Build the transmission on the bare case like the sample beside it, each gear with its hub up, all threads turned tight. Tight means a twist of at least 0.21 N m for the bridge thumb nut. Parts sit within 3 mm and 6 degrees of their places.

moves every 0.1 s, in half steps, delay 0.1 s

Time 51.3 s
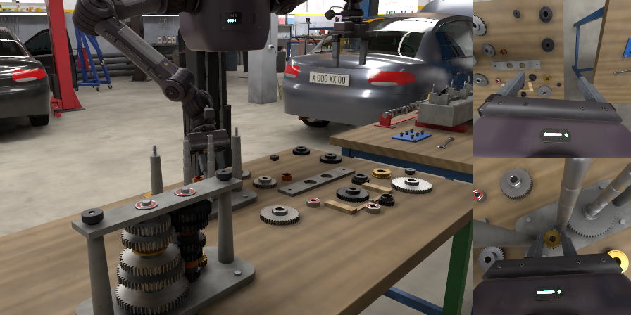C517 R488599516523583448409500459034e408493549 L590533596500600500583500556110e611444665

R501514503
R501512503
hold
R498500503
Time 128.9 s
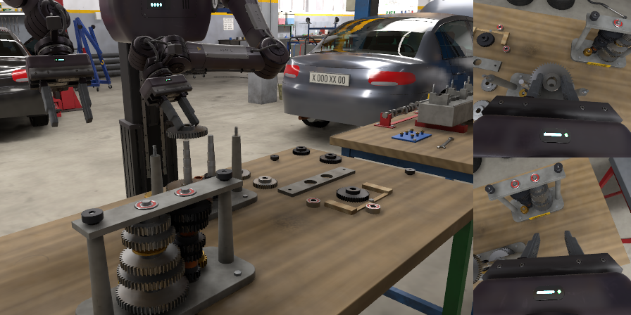C517 R426544445530583452415500447050e337468505 L473558493552573456435500424037e523524562

hold
hold
L498514503
L498534503
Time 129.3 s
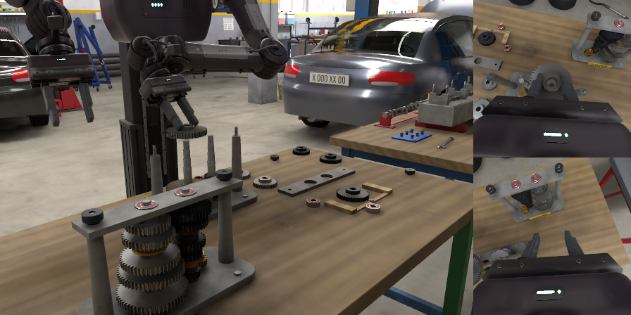C517 R427544445530583452415500447050e337468505 L473558493552573455435500424037e523524562

L500546504
L500548504
L501550505
L500550504
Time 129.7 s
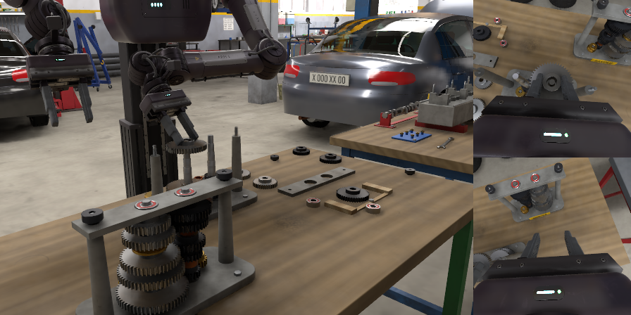C517 R427544445530583452415500447050e337468505 L473569493552573455434500424037e523525563

L500550504
L500548504
L500536504
L501528503
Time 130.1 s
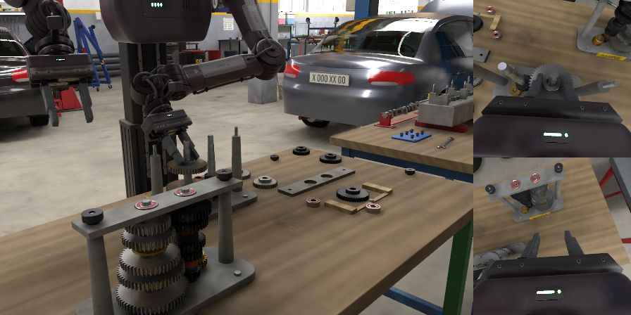C517 R427544445530583452415500447050e337468505 L473581494552573455434500425037e522525563

L501522503
L501518503
L501508503
hold
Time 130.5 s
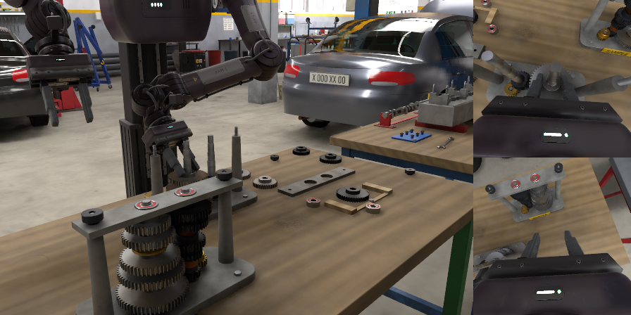C517 R427544445530583452415500447050e337468505 L473587493552573455434500424037e521526563

hold
hold
L500496504
L502498504500500500516
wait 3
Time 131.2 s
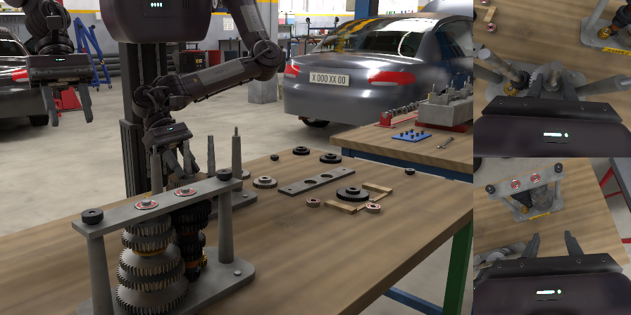C517 R427544445530582452415500447050e337468505 L473587493551573455434500425036e521526563

hold
hold
L497486505
L490462508
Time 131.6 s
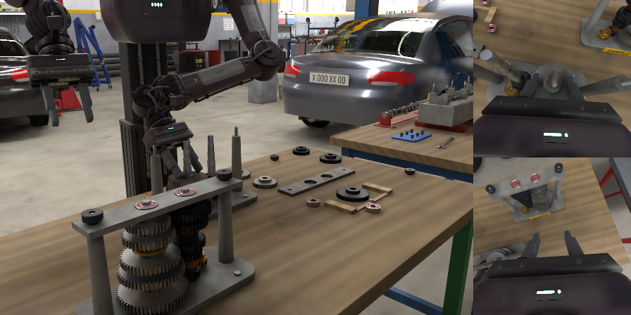C517 R427544445530583452415500447050e338468505 L473585494552573455434500425052e521526563

L491434511
L495410509
L514406508500498500500
L542416511499494502500e532494512
